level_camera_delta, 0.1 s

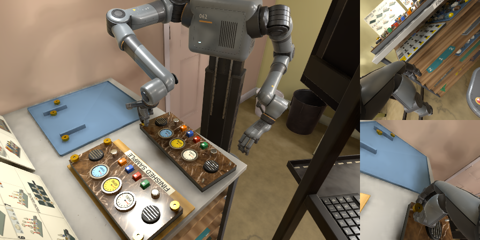R -140 606 798, 1 100 -1, -37 1 93, 19, tips 16 29 123, 25 65 124, 6 63 124, -13 40 64. L 334 751 816, 0 100 0, 83 0 56, 80, tips 17 2 123, 28 -94 124, 6 -95 125, -17 -96 121. Base. Camera 1533, 1 60 80, 100 -1 0

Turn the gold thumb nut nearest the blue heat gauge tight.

R499500502500544500484t505528490i499487496m500486494r500500498 L499500500500500500501t500500500m500501500r500500500 B500500500
